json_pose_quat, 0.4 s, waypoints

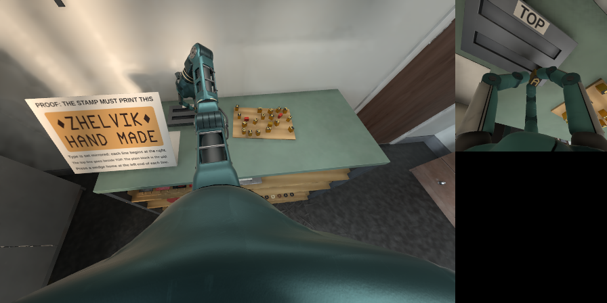R 656 94 79, 1 -1 -100, 0 -100 1, 17, tips 0 -12 148, 17 10 152, -16 9 151. Base. Camera 97 -7 599, 50 -5 -86, -11 -99 0
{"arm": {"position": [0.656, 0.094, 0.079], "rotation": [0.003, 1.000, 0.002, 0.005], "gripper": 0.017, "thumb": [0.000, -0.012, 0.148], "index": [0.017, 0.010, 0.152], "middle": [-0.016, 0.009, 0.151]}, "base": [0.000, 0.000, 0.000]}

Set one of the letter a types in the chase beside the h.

{"arm": {"position": [0.655, 0.094, 0.068], "rotation": [-0.001, 1.000, -0.002, 0.004], "gripper": 0.002, "index": [0.005, 0.003, 0.146], "middle": [-0.004, 0.003, 0.145]}}
